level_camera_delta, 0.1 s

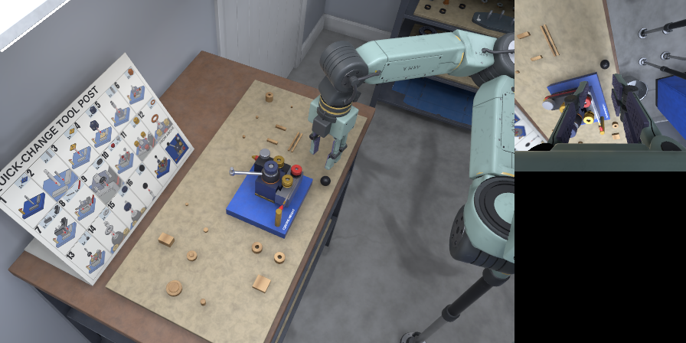R 160 766 623, -1 100 0, 75 1 -66, 39. Base. Camera 906, 1 80 60, 100 -1 0

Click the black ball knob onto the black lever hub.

R517532505500499499499
